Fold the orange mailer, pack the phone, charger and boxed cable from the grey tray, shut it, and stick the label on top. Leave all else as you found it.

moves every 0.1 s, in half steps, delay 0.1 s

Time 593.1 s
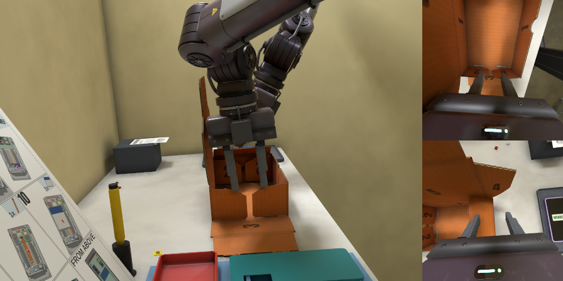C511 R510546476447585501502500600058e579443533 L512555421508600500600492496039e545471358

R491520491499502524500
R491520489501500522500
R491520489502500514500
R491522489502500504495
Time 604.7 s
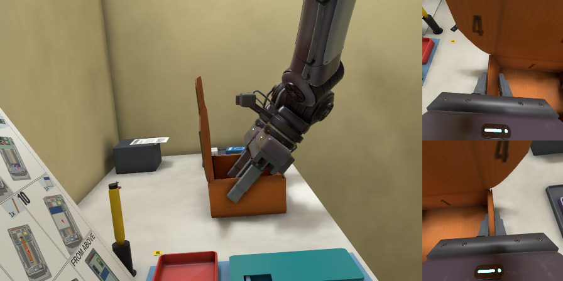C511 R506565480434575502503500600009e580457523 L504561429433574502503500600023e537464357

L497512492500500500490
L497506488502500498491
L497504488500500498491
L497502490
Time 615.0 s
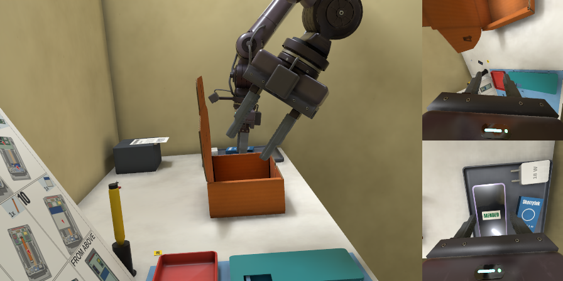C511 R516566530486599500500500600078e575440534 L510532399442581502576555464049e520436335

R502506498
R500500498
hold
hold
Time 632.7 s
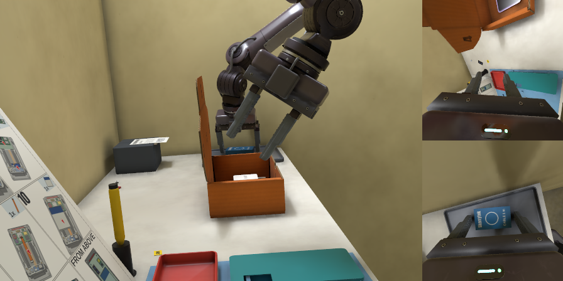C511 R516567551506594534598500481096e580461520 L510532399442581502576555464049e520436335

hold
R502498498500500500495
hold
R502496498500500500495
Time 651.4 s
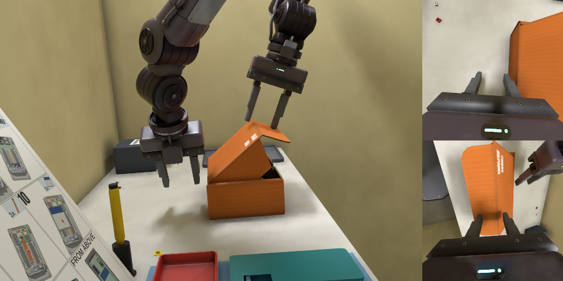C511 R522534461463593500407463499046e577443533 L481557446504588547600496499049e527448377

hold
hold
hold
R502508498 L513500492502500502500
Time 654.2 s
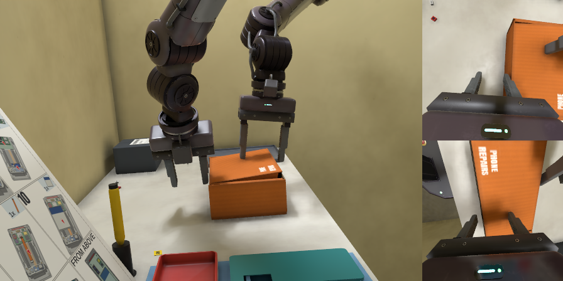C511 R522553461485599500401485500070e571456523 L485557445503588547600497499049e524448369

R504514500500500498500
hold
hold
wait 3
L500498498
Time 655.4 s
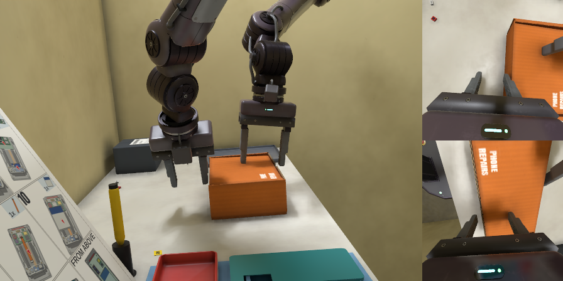C511 R522555461485599500401485500070e572456522 L485557445503588547600497499049e525448369

R499448526500500518500 L511442475495498505500
R498466546500500530500 L537458474493498509500
R499470556500500536500 L549464476491496511500
R497476558499500538500 L543474479491496509462
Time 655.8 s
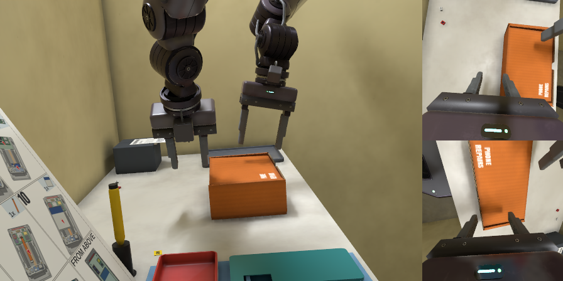C511 R522545467474597500403474500070e576447531 L488546441499590544600501500038e519440355

R493486560501500538483 L536486482493498505500
R491490559501502538500 L528490485495498505500
R486490565501502540489 L524492487495498505500
R472492583502500549500 L515496490
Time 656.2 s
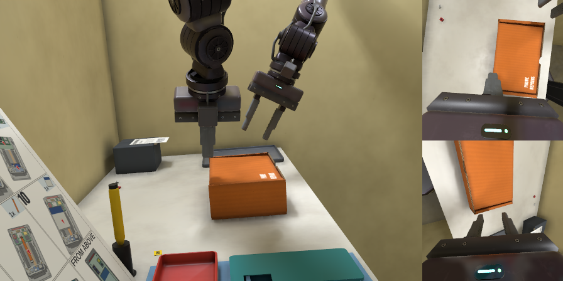C511 R520542480448586500414448501042e584434537 L496542437492592539600507503000e518438348

R458496596501500555496
R440502593502500549500
R425508584501500538500
R416512576500502530500
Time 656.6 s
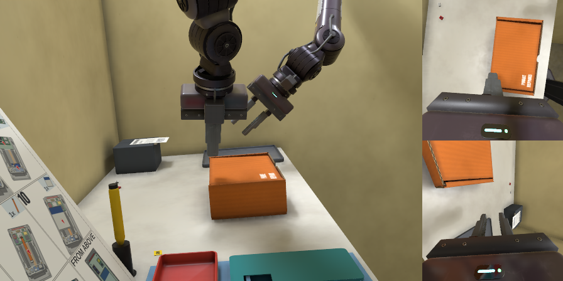C511 R511541500421562501438421500028e586436537 L497541436491592538600508503000e518438347

R415514572501502526500
R415514570501502526500
R417512570501502526497
R421512567501500524500 L504498498
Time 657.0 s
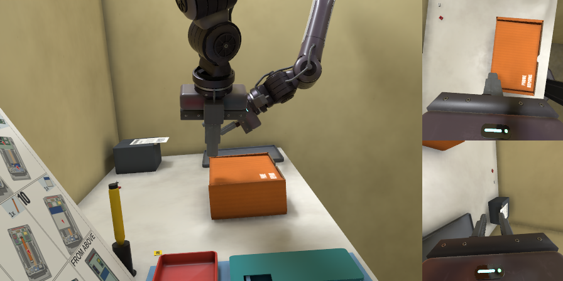C511 R491545517410543501457410501028e584448531 L497542436491592538600508503000e518438347

R428512562502500520500
R442510549502502516496
R457506535501502512500
R482502516
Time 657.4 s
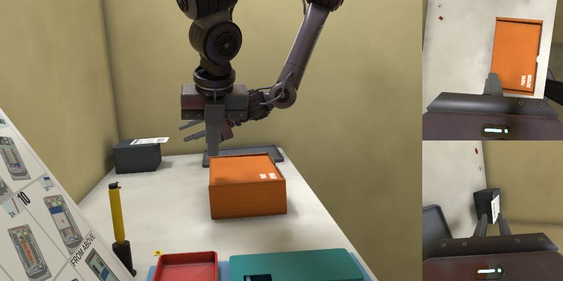C511 R474547530404527501473404500024e576462518 L498542436491592538600508503000e518438347

R498500504500502502500
hold
hold
R502496498
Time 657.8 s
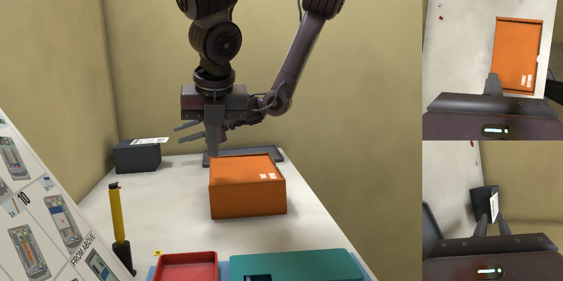C511 R472548533403524502476403501024e573466513 L498541436491592538600508503000e518438347

hold
hold
hold
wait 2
R504496497
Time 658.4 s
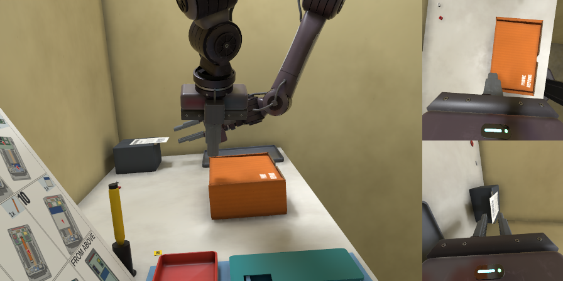C511 R472548533403524502476403501024e573466513 L498542436491592538600508503000e518438347

hold
R504496498
hold
R502496498
hold
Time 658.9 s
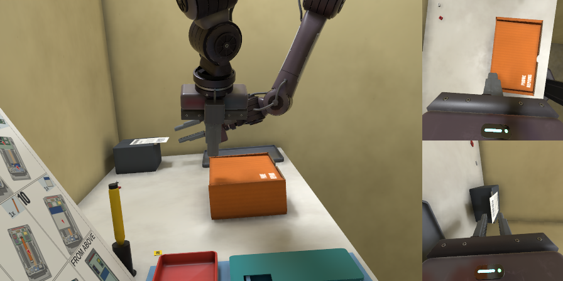C511 R472548533403524502476403501024e574466514 L498542436491592538600508503000e518438347

R492498497
R480502498
R470504498500498500500
R466506498
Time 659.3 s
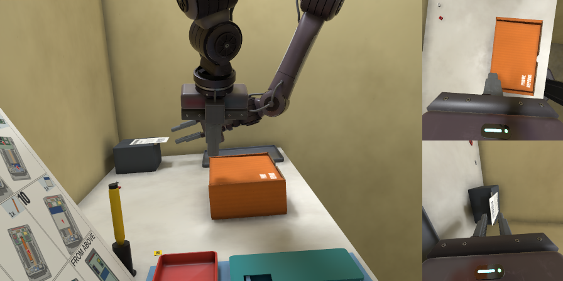C511 R469549533403524502476403501024e572467512 L498541436491592538600508503000e518438347

R468504498
R476502497
R488500497
hold
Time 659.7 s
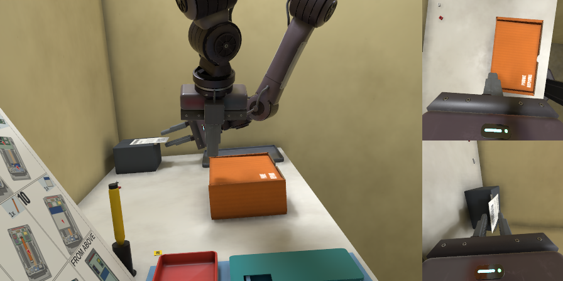C511 R462550533403524501476403500024e564470502 L497542436491592538600508503000e518438347

hold
R504496498500500500476
hold
hold
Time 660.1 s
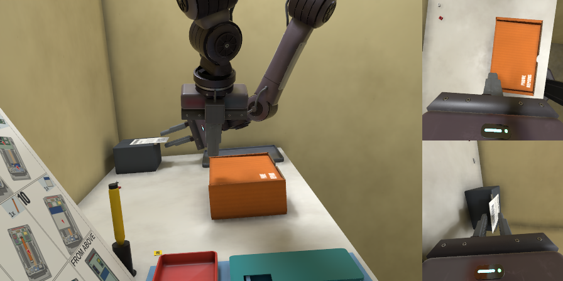C511 R462551533403524501476403501024e563471501 L498541436491592538600508503000e518438347

hold
hold
hold
hold
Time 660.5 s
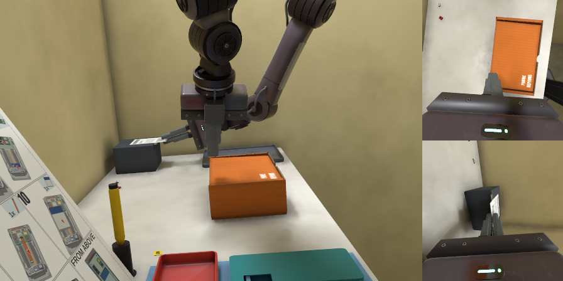C511 R462550533403523501477403500001e562471501 L498541436491592538600508503000e518438347

R512496499502500498500e506494515
R531486498e533476556
R556474491e553454591
R575462479e553440593
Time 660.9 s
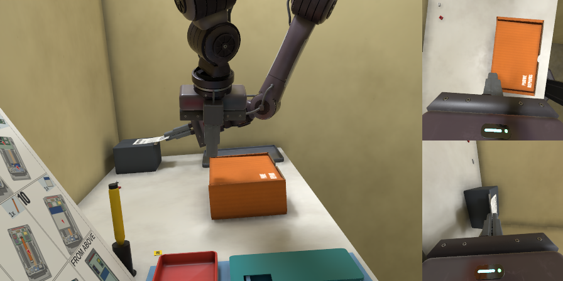C511 R465548533403524501476403499000e566469507 L497542436491592538600508503000e518438347

R580464459498498500500
R572472438
R564480425
R562482421
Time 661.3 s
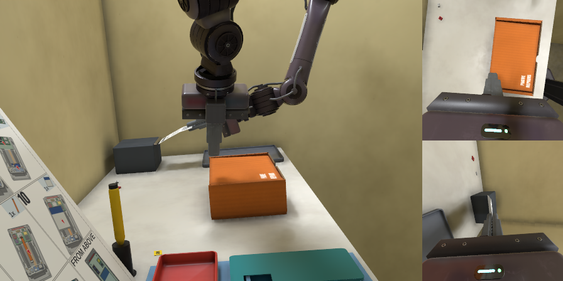C511 R482542523403525501475403500000e577456524 L498541436491592538600508503000e518438347

R566482423
R567482426
R567484426
R564486423
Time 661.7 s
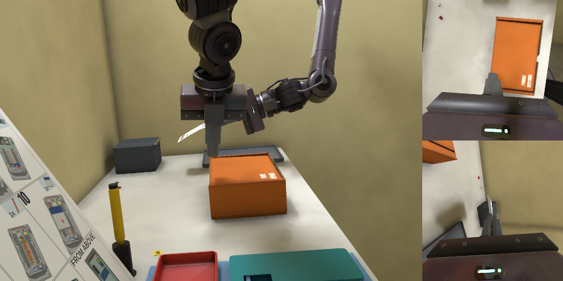C511 R497538507403525501475403500000e583453527 L497542436491592538600508503000e518438347

R558490418
R551492414
R541498410
R534502405e524540465
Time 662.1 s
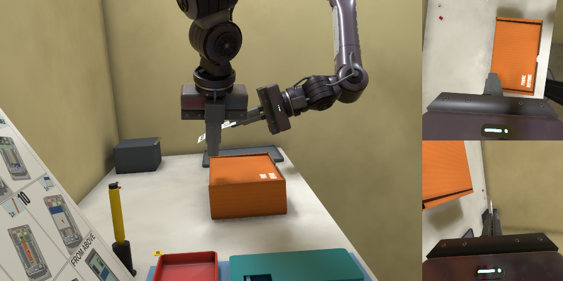C511 R509536489403525501475403500000e588456525 L498542436491592538600508503000e518438347

R528506403e534544456
R526508402500498502500e536544450
R524508404e537542444
R521506410e531538443
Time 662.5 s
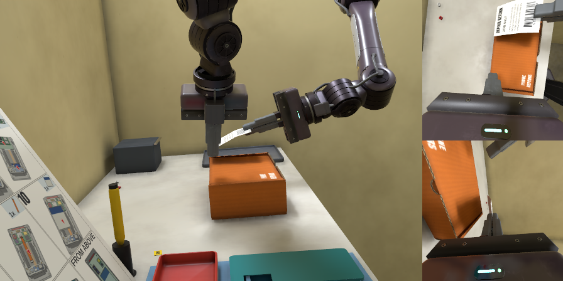C511 R515538468403524500476403500000e595465516 L498542436491592538600508503000e518438347

R518506422e529530447
R513506439e528522455
R511502461e520514470
R506500483e507506489
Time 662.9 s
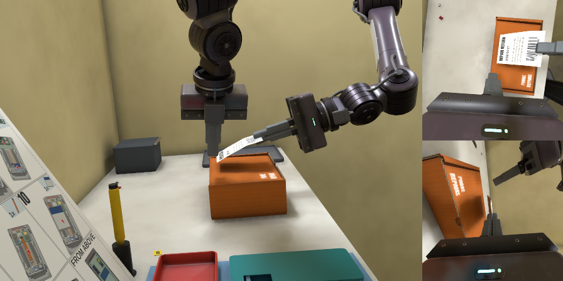C511 R519540452403524500476403500000e602472504 L497542436491592538600508503000e518438347

hold
hold
hold
hold
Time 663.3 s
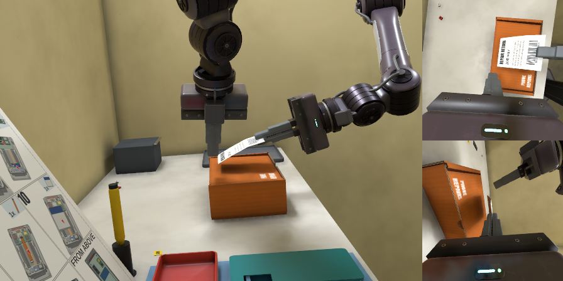C511 R519540452403524500476403500000e603473502 L497542436491592538600508503000e518438347

R502500498
hold
R500500498
hold
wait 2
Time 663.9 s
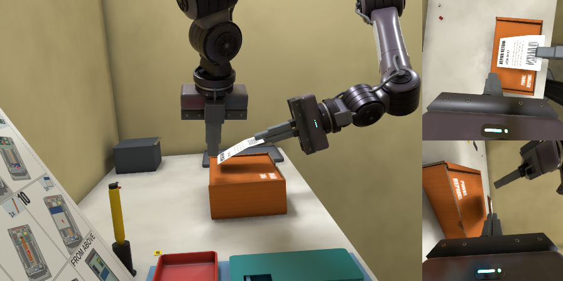C511 R519540452403524500476403500000e603473502 L498542436491592538600508503000e518438347

R504510498500500498500 L503500512
R506522499501502494500 L503502529
R506524499501502490500 L503504539
R504522500501500488500 L503504545
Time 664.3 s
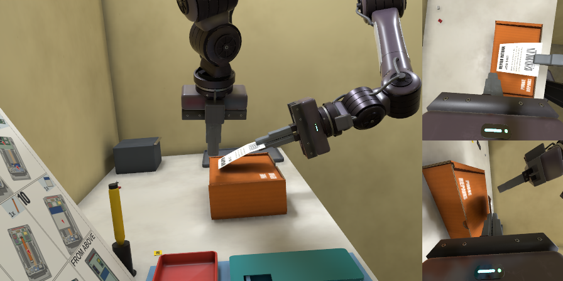C511 R519543451404527500473404500000e603474501 L498542440491592538600508503000e518439350

R504522500500500486500 L504506549
R504520498500500484500 L504510547
R502518498500500482500 L503516539
R502514498500500482500 L503522527
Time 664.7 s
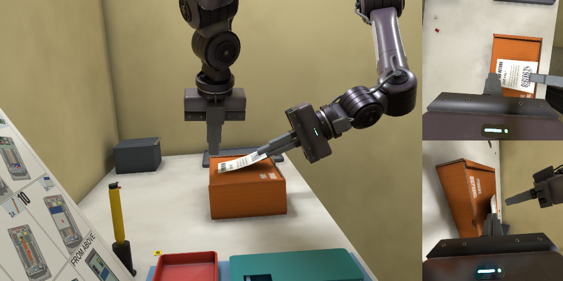C511 R520548452408538500462408500000e603473502 L498544451491592538600508503000e520442361

R502508496500500486500 L503526512
R502506496499500490500 L502526502
L502522496
R502500496500498498514 L502516496
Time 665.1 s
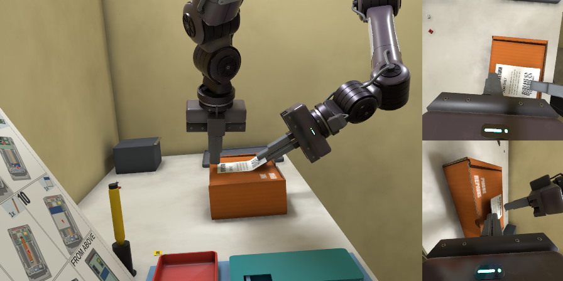C511 R520550452412547501453412500000e602472505 L498550454491592538600508503000e523445367

L502510498
R502498498500500500500
hold
hold
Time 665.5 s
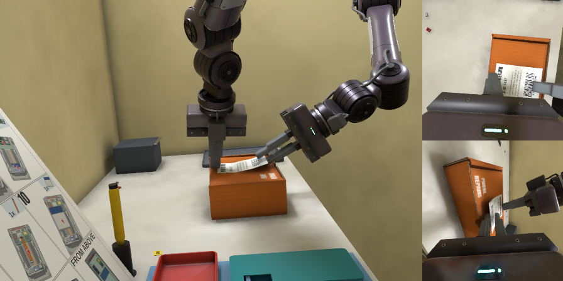C511 R520550452412547500453412500013e602472505 L498552454491592538600508503000e523446368

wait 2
R504500498
R506496499
R518490498
R529486497
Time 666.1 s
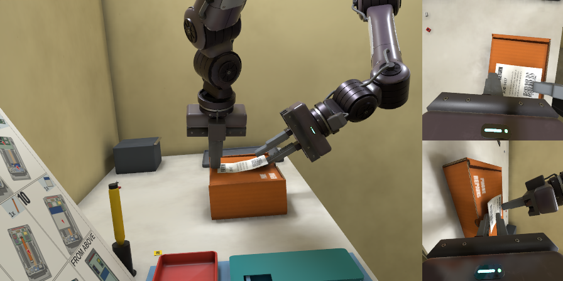C511 R520550452412547500453412500014e602471505 L498552454492592538600508503000e524446368

R540490499501500506500
R549496498501500512500
R547508498501500512500
R538520499501500510500
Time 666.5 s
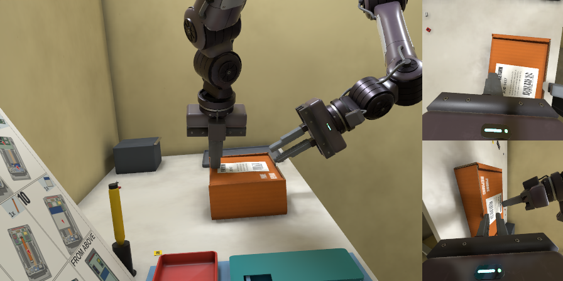C511 R529548451410544500456410500014e606470505 L498552454491592538600508503000e523446368

R518532498499500508500
R502540498500500504500
R488534501 L504502498
R482524500 L508504499
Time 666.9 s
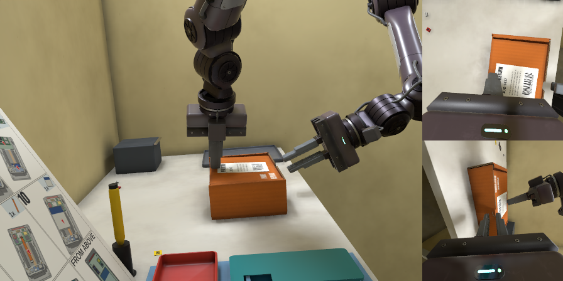C511 R533555451408538500462408500014e608473499 L498552454491592538600508503000e524446368

R486512498 L518504498
R496504498500500502500 L532504498
R500500498 L547506498e501502494
L553506496
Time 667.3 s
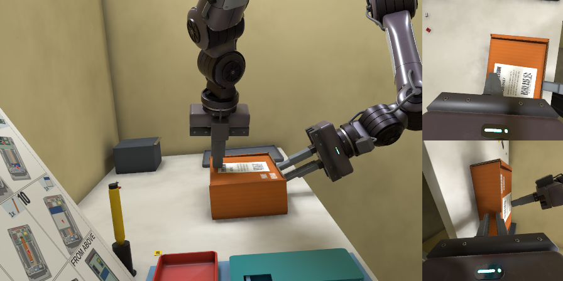C511 R530558452407537500463407500015e607475496 L500552454490592538600509503000e523447366

L555506499
L557506499
L559506497
L555506497
